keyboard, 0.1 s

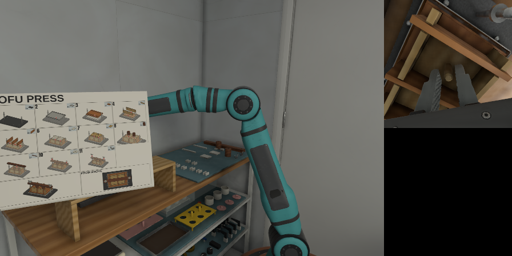R -346 401 1029, 0 100 0, 100 0 9, 22. Base. Camera 489, 0 22 98, 100 -1 0

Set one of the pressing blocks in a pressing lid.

> d9 r19 w5
